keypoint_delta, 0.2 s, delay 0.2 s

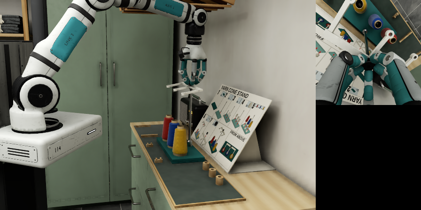R 140 157 1257, -2 100 10, -3 -10 99, 20, tips 0 -17 147, 17 -5 147, 11 15 147, -10 15 147, -16 -5 146. Base. Camera 463, 0 20 98, 100 -1 0

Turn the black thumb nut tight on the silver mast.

R500499499481498525520503479t500516491i478506486m487482487r512482487l520506488 B500500500
